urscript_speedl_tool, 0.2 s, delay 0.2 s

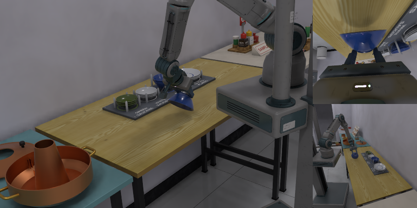R 75 582 1502, 30 73 61, -83 -12 55, 50. Base. Camera 679, -3 38 92, 100 8 0

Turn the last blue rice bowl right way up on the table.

speedl(in_tool([0.045, 0.020, -0.013, 0.06, 0.70, 0.16]), a=5)
rq_move(163)
set_base([0.000, 0.000, 0.00])
